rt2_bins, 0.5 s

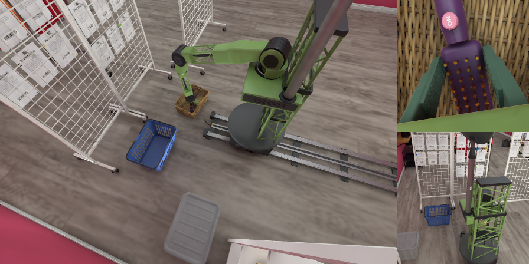R 673 -219 23, 4 -35 -94, -99 -11 0, 52. Camera 177 964 1636, 18 -46 -87, -95 -30 -4

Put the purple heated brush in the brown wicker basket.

0 128 128 128 128 128 128 89
